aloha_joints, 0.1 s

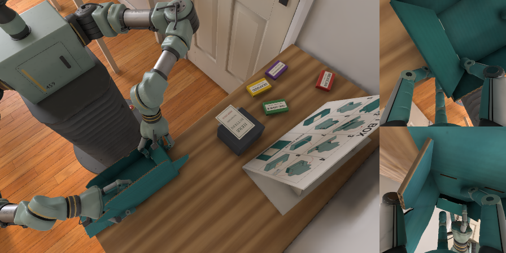R joints 67 36 -57 93 -108 70 54, 598 -56 40, 28 74 -61, -90 42 9, 74, tips 0 -45 147, 35 28 146, -39 22 146. L joints 105 37 -104 108 -110 76 -43, 530 119 25, 24 -22 -94, -6 -97 21, 37, tips 0 46 146, 10 -13 141, -9 -14 141. Torso joints 204. Base. Camera 854 57 804, -37 23 -90, 65 76 -7
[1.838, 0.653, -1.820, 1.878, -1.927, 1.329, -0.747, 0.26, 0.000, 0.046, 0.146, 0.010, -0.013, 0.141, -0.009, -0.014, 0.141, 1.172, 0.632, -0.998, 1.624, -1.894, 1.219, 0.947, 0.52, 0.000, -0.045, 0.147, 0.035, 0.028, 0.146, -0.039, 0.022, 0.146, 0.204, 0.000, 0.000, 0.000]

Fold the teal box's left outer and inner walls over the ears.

[1.835, 0.658, -1.808, 1.863, -1.902, 1.323, -0.774, 0.15, 0.000, 0.010, 0.134, 0.014, 0.006, 0.137, -0.013, 0.009, 0.136, 1.141, 0.635, -1.007, 1.625, -1.916, 1.188, 0.928, 0.70, 0.000, -0.042, 0.146, 0.086, 0.017, 0.137, -0.039, 0.023, 0.146, 0.204, 0.000, 0.000, 0.000]
